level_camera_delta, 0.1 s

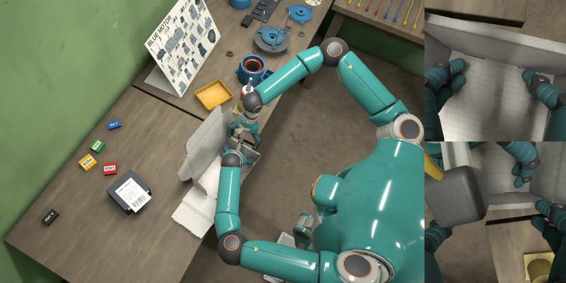R 180 1191 627, -2 99 -10, -82 4 58, 94, tips 0 -55 145, 12 57 145, -12 55 147. L 165 1259 591, 21 83 52, 92 1 -39, 71, tips 0 43 145, 12 -44 147, -12 -46 146. Base. Camera 2086, 4 89 46, 100 -5 0

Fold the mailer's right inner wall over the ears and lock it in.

R501511497498503497501t500498500i500498501m500500500 L503503503500499499506t500504500i500497500m500499501 B500500500
